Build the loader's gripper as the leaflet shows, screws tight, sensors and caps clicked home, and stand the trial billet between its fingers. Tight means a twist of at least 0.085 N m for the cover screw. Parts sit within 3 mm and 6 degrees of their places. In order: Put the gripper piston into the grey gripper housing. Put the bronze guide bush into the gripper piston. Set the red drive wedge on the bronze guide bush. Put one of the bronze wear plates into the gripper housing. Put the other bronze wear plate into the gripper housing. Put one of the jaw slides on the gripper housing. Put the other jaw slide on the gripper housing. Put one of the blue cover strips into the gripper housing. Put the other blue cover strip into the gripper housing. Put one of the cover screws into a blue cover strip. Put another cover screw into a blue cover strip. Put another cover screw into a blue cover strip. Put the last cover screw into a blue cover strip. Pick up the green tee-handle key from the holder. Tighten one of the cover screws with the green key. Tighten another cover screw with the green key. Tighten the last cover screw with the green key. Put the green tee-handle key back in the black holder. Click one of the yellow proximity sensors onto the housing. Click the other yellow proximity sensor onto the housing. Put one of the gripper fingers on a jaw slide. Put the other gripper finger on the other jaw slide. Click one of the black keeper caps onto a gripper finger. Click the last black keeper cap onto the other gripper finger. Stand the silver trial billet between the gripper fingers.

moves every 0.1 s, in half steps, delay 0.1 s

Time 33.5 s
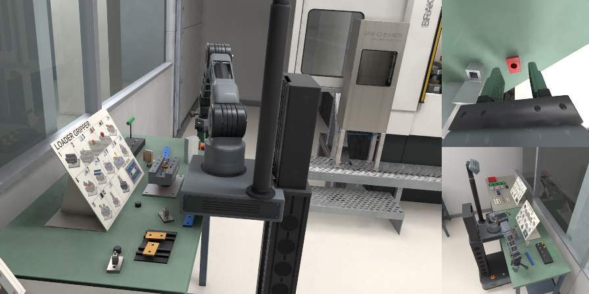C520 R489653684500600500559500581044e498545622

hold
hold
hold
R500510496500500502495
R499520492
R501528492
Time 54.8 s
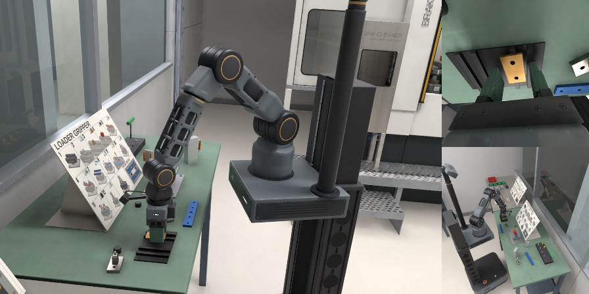C520 R463659493500600500500500600046e501538520

hold
hold
hold
hold
hold
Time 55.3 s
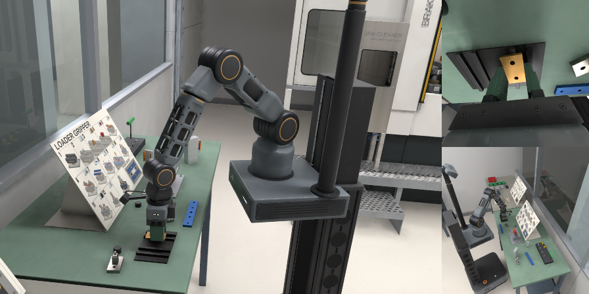C520 R463659493500600500500500600032e501538520

hold
hold
R500482500
R500462500500498498500
R500436500500488500500
R500414504500476500500
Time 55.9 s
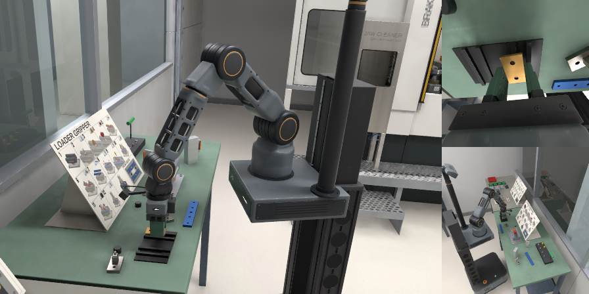C520 R463651493500600499497501600031e505533523

R499402516502468500500
R497402536502462500500
R494432571500458498500
R493462599500456498500
R490486615500456500500
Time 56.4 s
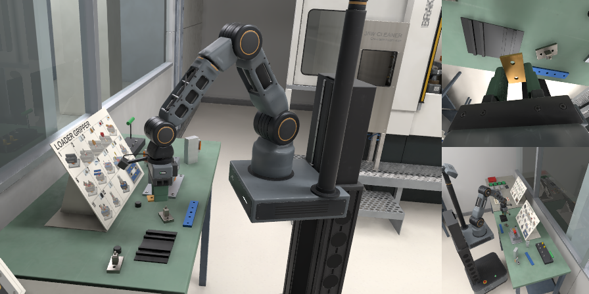C520 R462631507501600499462501592031e515521536

R490496619500458500500
R492500619502458500500
R492502619502458500500
R490502619502458500500
R490500619502458500500
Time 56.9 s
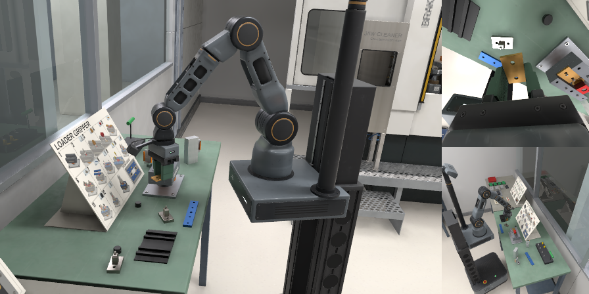C520 R460630539501600499429501570031e516517550

R490500619500456502500
R490500619500456502500
R490500619502458500500
R490500619502458500500
R490502619502458500500
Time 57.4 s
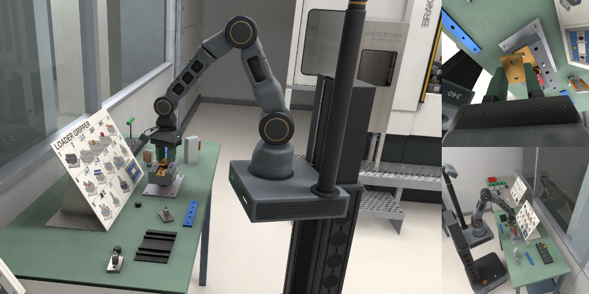C520 R458630571501600499407501536031e515518561

R490504619502458500500
R493516603502464500500
R495528581502474500500
R496534549502486500500
R496530520500494502500
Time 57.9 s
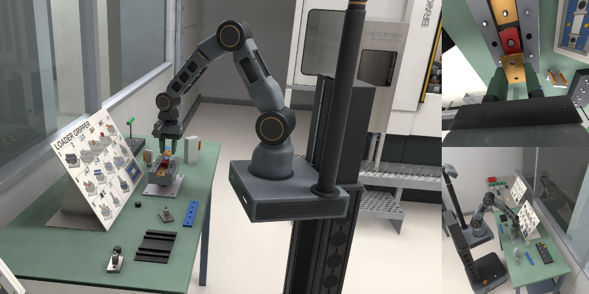C520 R457635595502600500400502509031e510522572

R498518504
R500508502
hold
hold
hold
R500502500
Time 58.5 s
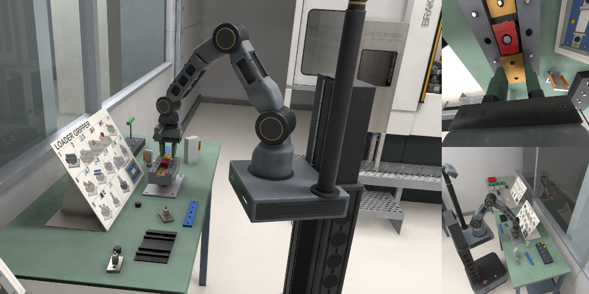C520 R457637596501600500400501508031e508524573

R498504500
R498506500
R498508500
R500508500
R500508500
